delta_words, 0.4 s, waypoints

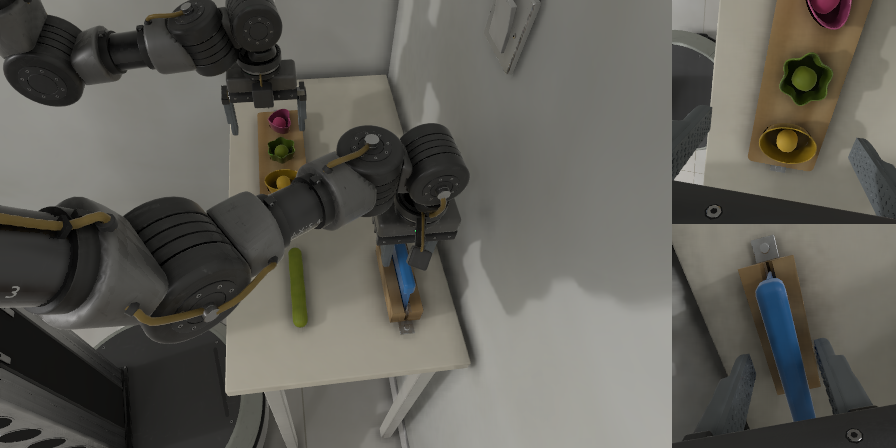R 121 597 357, 0 100 0, -99 0 -11, 48. L -110 569 614, 0 100 1, 99 0 12, 110. Base. Camera 691, 2 82 57, 100 -2 0

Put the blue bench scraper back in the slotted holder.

R up 1 tipaway 0 close 48 L right 0 tipaway 0 B500500500
